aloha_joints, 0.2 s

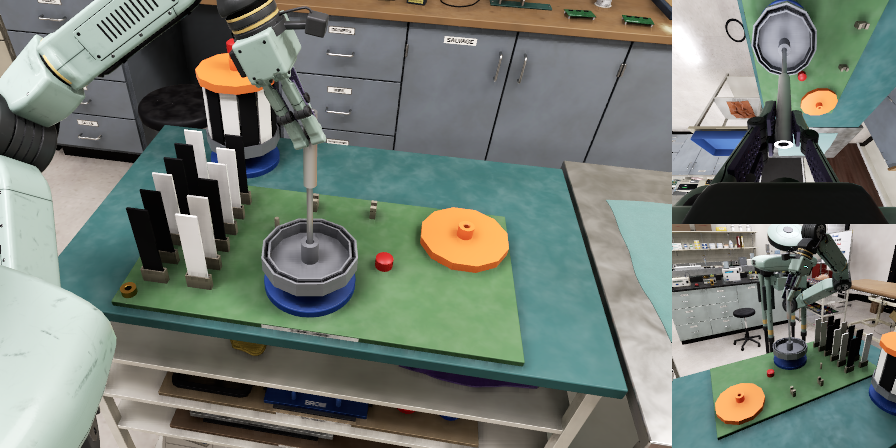R joints -41 115 54 88 52 99 16, 646 -168 321, 4 -42 -91, 99 11 0, 19. Torso joints 601. Base. Camera 43 -368 693, 73 19 -65, 27 -96 3
[-0.716, 2.011, 0.936, 1.544, 0.912, 1.733, 0.276, 0.16, 0.601, 0.000, 0.000, 0.000]

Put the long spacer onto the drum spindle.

[-0.747, 1.948, 0.962, 1.651, 0.944, 1.674, 0.262, 0.00, 0.601, 0.000, 0.000, 0.000]
